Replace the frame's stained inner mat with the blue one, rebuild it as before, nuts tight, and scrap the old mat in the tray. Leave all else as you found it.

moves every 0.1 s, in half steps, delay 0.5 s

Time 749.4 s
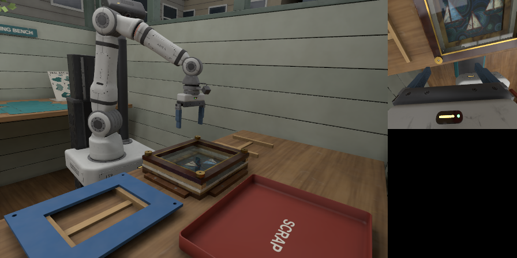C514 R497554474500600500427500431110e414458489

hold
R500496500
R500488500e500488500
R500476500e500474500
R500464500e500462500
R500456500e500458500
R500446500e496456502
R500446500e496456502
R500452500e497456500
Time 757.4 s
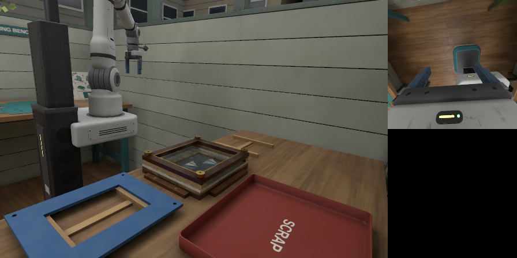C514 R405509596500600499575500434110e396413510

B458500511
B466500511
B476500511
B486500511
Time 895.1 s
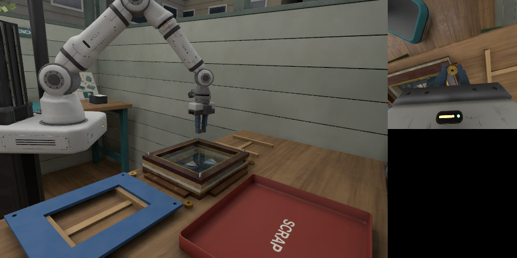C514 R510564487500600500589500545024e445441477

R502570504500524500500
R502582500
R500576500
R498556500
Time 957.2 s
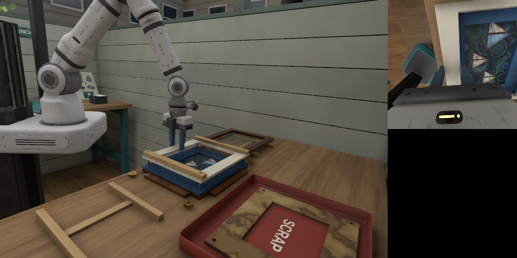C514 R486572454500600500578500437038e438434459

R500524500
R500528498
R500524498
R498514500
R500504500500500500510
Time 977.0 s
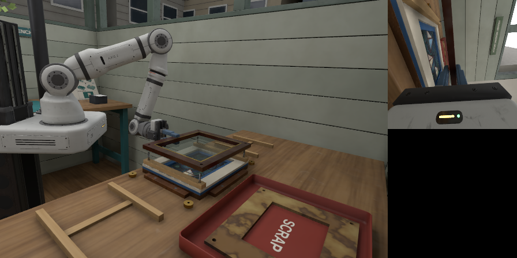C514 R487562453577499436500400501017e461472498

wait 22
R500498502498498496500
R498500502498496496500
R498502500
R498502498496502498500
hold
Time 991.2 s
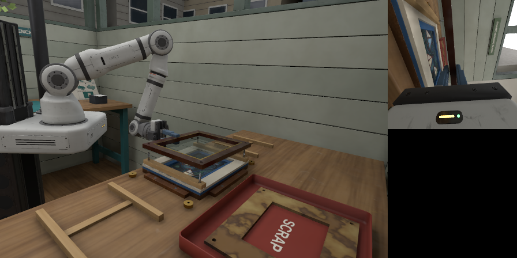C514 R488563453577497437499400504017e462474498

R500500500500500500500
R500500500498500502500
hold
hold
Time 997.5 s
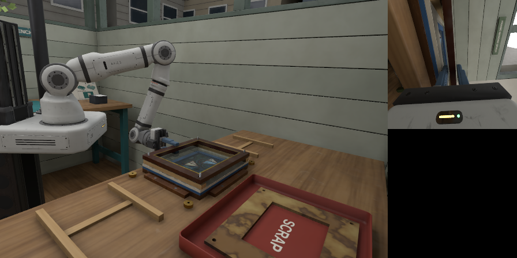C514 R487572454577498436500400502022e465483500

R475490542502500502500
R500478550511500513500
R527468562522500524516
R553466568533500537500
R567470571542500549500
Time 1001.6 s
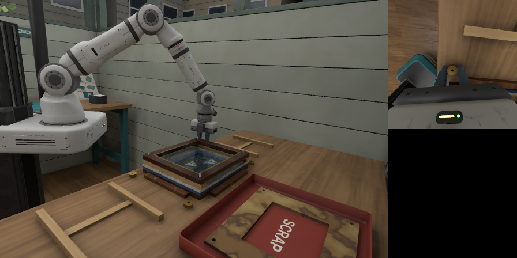C514 R514586494500600499588499453024e456455482

R498498500
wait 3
R500472500
R500442500
R498414500
R498406500500496500500
R496424496500482500500
R493456491498462500500
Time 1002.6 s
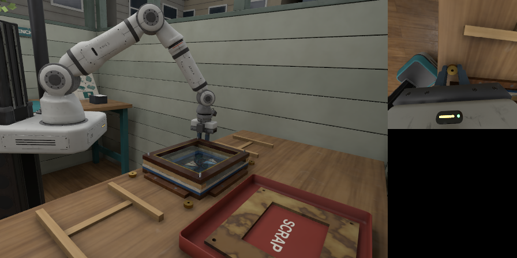C514 R514584494500600499588499453024e455454482

R489482485498432500500
R485494481500408500500
R482498477500396500500
R480500474500392500500
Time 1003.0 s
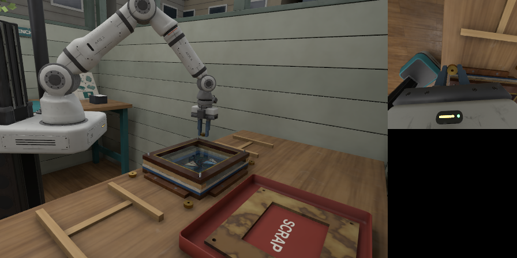C514 R513568494501600500590499456024e449446480

R478500474498388500500
R480500474500388500500
R482500476500390500500
R482500477500396502500
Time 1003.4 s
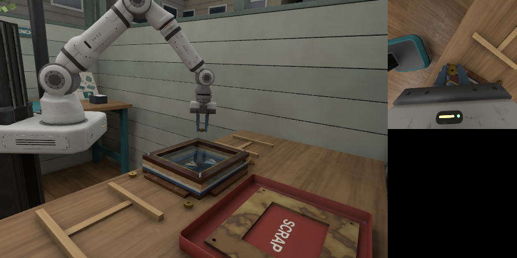C514 R510564490501600500599499517024e444440477

R485498481498414500500
R487498487500438500500
R492500493500466500500
hold
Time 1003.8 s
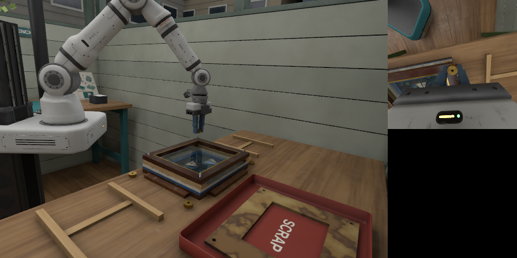C514 R506564484501600501556499583024e442438475

hold
R500498500500500500500
hold
R502500500
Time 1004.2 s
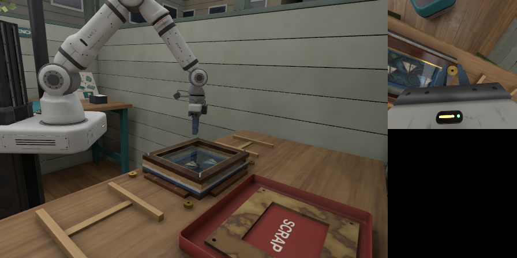C514 R503564481500600501513499599024e441437473

R504502498
R508504499
R510504499
R510504499
R510504497
R510504497
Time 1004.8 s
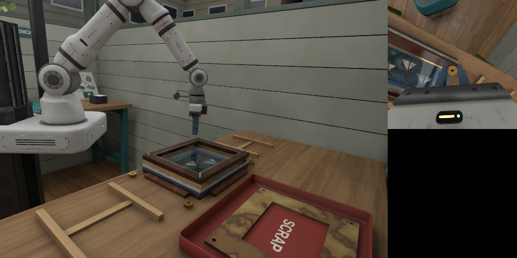C514 R504564481500600501512499599024e441437473

R506506498
R502508500
R500508500
R500510500
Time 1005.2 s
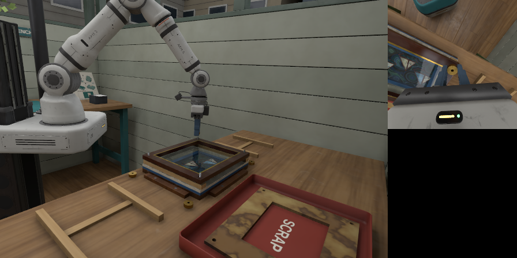C514 R506565481500600501512499599024e443439473

R500510500
R500510500
R500508500
hold
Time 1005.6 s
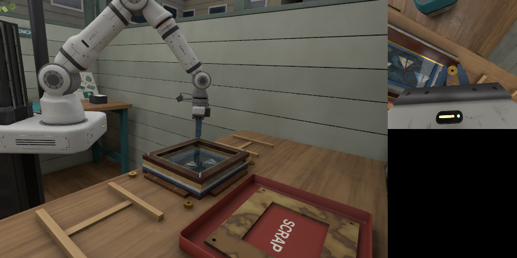C514 R507567481500600501512499599024e444440473

R500500500
hold
hold
hold
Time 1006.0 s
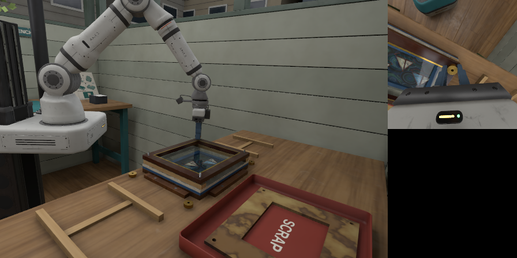C514 R507569481500600501512499599024e445441473

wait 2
R498500500500546500500
R500500500500592500500
R500500500500612500500
R500500502500612500500
R500500502502614500500
R500500502502614500500
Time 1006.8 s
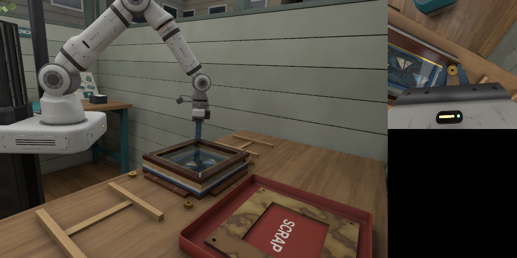C514 R507569481500600501515499599024e445441473

R500500500502614500500
R500500500500614500500
R500500500500616500500
R500500500500616500500
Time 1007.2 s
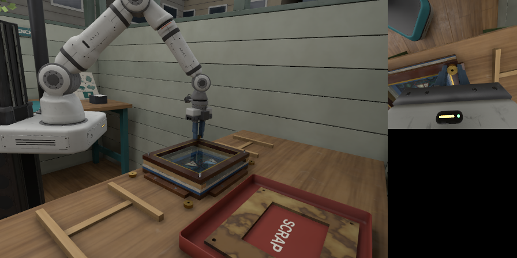C514 R507569481501600500581500559024e445441473

R500500500500614500500
R500500500502614500500
R500500500502614500500
R500500500500614500500
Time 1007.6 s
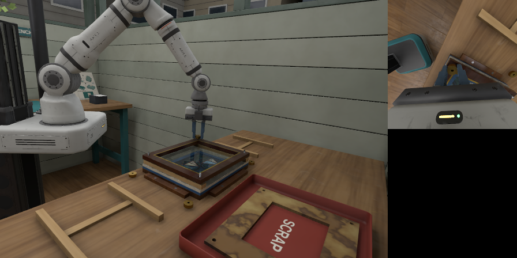C514 R507569481501600500598499480023e445441473

R500500500500614500500
R500500500500614500500
R500500500500614500500
R500500500500614498500
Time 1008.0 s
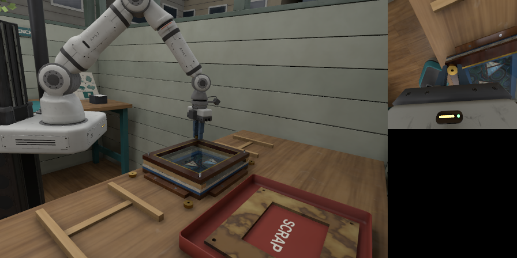C514 R507569481500600499551499414023e445441473

R500500500500614500500
R500500500502614500500
R500500500502614498500
R500500500500614500500
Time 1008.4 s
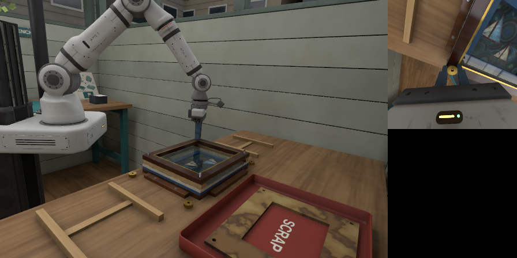C514 R507569481499600499471499404023e445441473

R500500500500614500500
R500500500500614500500
R500500500500614500500
R500500500500614500500
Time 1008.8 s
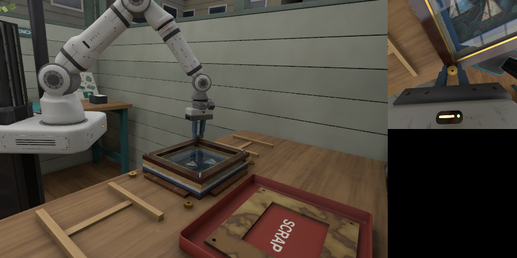C514 R507569481499600500410499456023e446441473

R500500500500614500500
R500500500500608500500
R500500500500568500500
R500500500500526500500
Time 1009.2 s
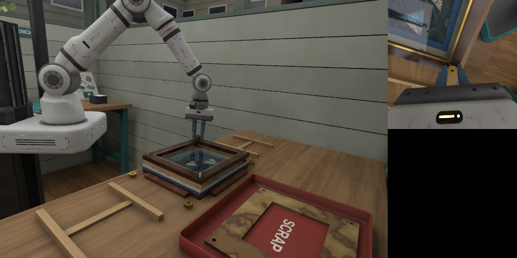C514 R507569481499600500407499536023e446441473

hold
hold
R500500500500450500510
R500500500500402500508
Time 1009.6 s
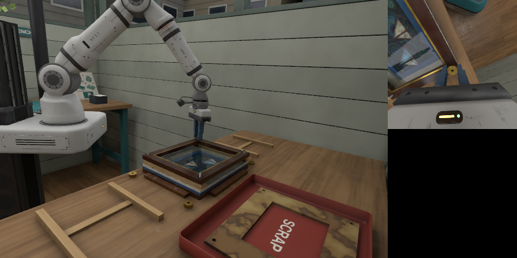C514 R507569481499600500462499592023e446441473

R500500500500378500500
R500500500500376500500
R500498500500376500500
R500498500500378500500
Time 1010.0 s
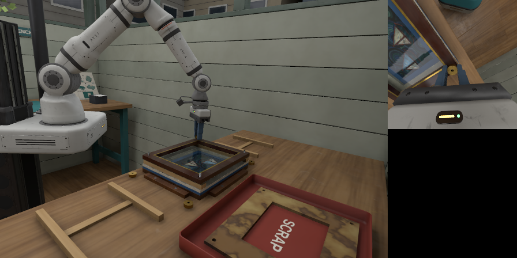C514 R507569481499600500461499592023e446441473

R500498500500376500500
R498500500500376500500
R498500500500376500500
R500500500500376500500
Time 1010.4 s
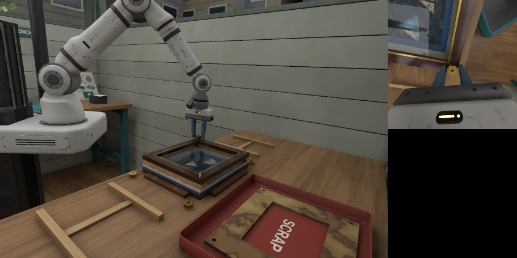C514 R507569481499600500402499518031e446441473

R500498500500376500500
R500498500500378500500
R500498500500378500500
R500500500498376500500
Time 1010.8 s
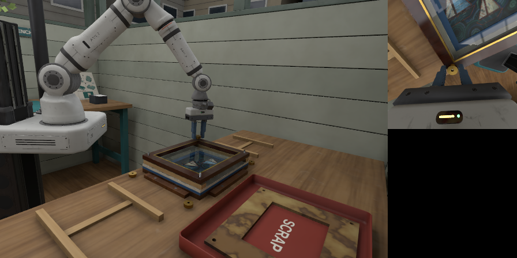C514 R507569481499600500417499444031e446441473

R500500500498376500500
R500500500500376500500
R500498498500376500500
R500498498500376500500
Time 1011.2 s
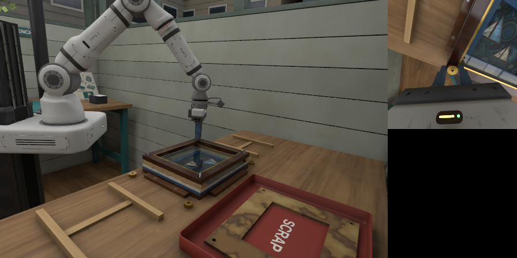C514 R507569481500600500492500400031e445441473

R500498500500376500500
R500500502500378500500
R500500500500378500500
R498500500500376500500
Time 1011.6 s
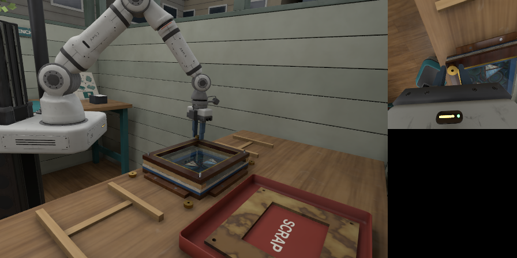C514 R507569481500600500573499432031e445441473

R498498500500376498500
R500498500500392498489
R500500500500476500500
R500500500500566500500
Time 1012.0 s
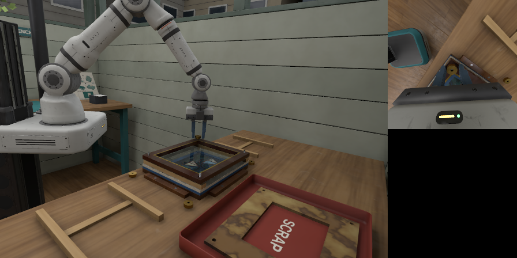C514 R507569481500600500597500525031e445441473

R500500500500614500500
R500498500500622500500
R500498500500624500500
R500498500500624500496
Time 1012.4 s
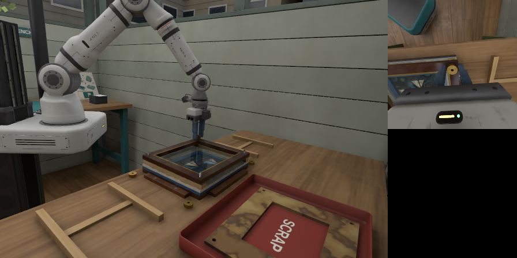C514 R507568481500600501560499580031e445441473

R500498500500624500500
R500498500500624500500
R500498500502624500500
R500498500502624500500
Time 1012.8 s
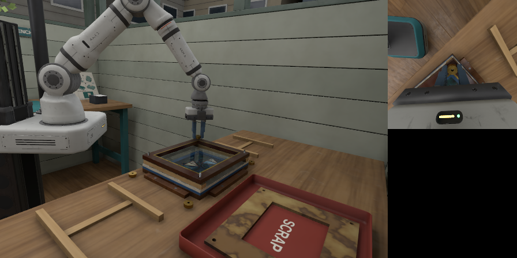C514 R507569481501600500600499502024e445441473

R500498500500624500500
R500498500500624500500
R500498500502624500500
R500498500502624500500
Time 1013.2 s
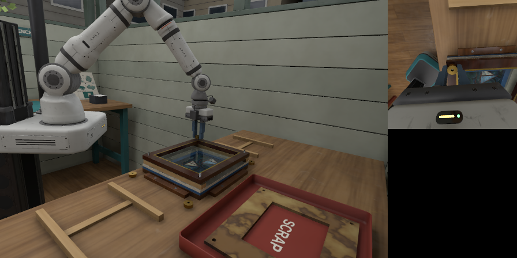C514 R507569481500600499572499431024e445441473

R500498500500624500500
R500498500500624500500
R500498500500622500500
R500498500500622500500
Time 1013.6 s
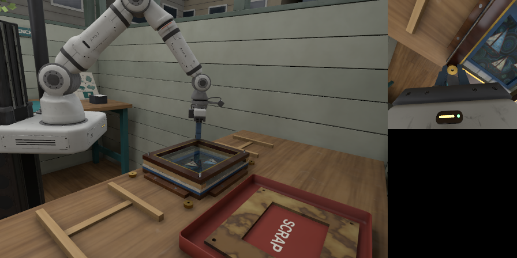C514 R507569481500600499480499402024e445441473

R500498500500624498500
R500498500500624498500
R500498500500624500500
R500498500502624500500
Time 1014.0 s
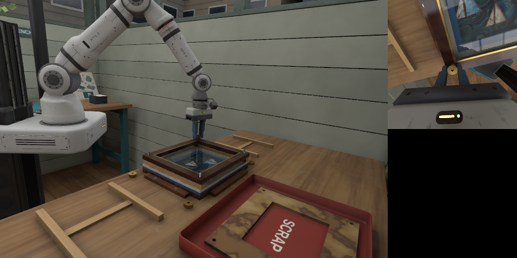C514 R507569481499600499411499454024e446441473

R500498500500624498500
R500498500500616500500
R500498500500574500500
R500498500500528500500
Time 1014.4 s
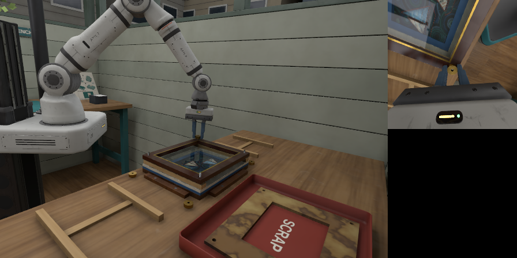C514 R507569481499600500405499530024e445441473

hold
hold
R500498500500450500510
R500498500500400500508
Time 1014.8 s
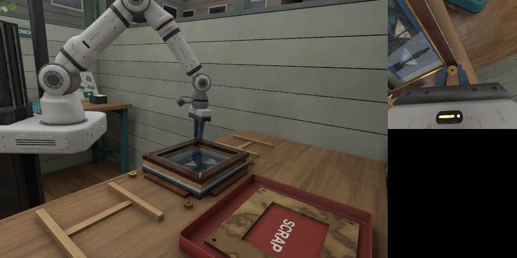C514 R507569481499600501459499591024e445441473

R500498500500378500500
R498500500500378500500
R498500500500378500500
R500500500500376500500
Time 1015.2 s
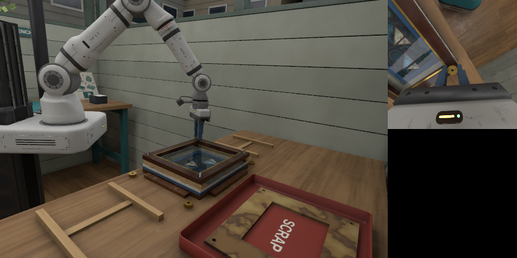C514 R507569481499600500461499592023e445441473

R500500500500376500500
R500500500500376500500
R500500500500376500500
R500500500500376500500
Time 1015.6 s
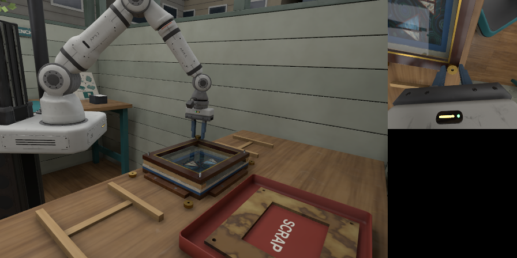C514 R507569481499600500402499519032e445441473

R500500500500376500500
R498500500498376500500
R498498500498378500500
R500498500500378500500
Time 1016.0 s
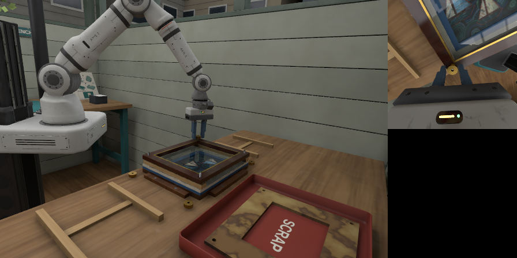C514 R507569481499600500417499444032e445441473

R500500498500376500500
R500500498500376500500
R500500500500376500500
R500498502500376500500
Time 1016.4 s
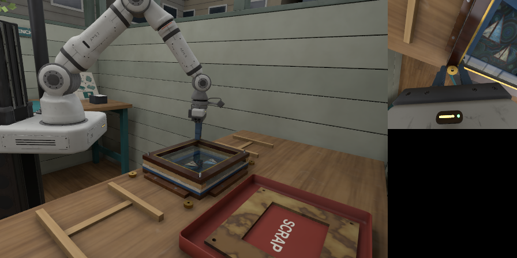C514 R507569481500600499493499400032e445441473

R500500500498376500500
R500500500498376500500
R500500500500378500500
R500498500500378500500
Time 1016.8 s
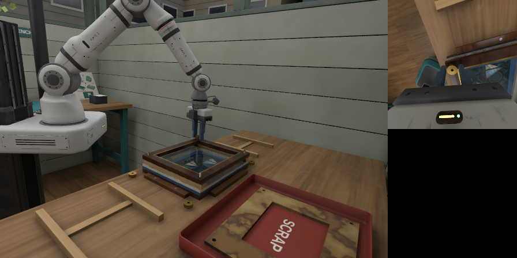C514 R507569481500600500580500440032e445441473

R498498500500376500500
R498500500500392500489
R500500500500476500500
R500500500500566500500
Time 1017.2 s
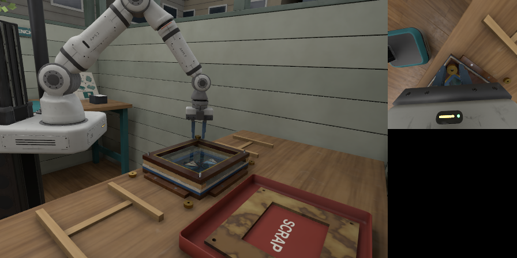C514 R507569481500600500597500525031e445441473

R500500500500614500500
R500500500500624500500
R500500500500624500494
R500500500500624498500
